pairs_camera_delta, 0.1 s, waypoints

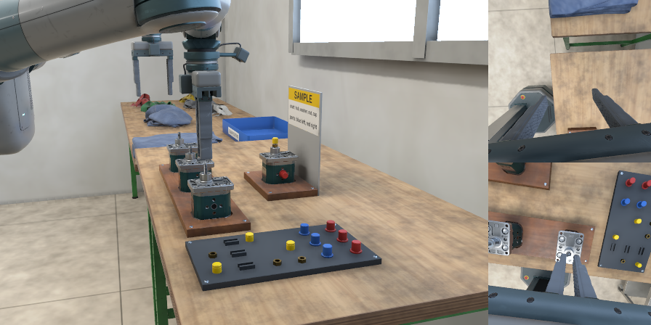R -81 -21 961, 1 97 25, 27 23 -94, 15. L -302 -237 1575, 1 97 25, 93 -10 36, 95. Base. Camera 368, -1 -97 -25

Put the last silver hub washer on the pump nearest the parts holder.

R: position x=-1 y=+6 z=+4 rotation rx=+0.3 ry=-0.4 rz=-0.2 grip=-15 | L: position x=+0 y=+0 z=-1 rotation rx=+0.1 ry=+0.3 rz=-0.2 | base forward=+0 left=+0 turn_left=+0.0
